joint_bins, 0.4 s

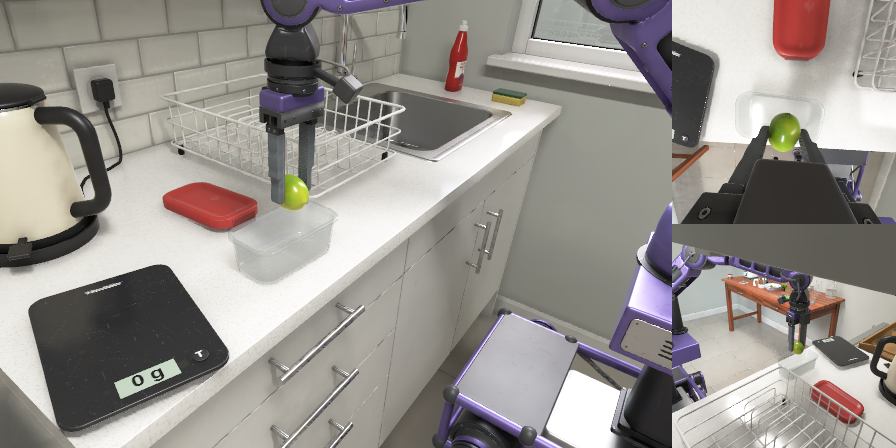R joints -44 43 -13 61 9 77 33, 517 368 115, 1 0 -100, -3 -100 0, 43. Torso joints 91. Camera 121 823 405, 50 -71 -50, -80 -59 5

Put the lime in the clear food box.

127 130 128 126 128 128 129 118 128
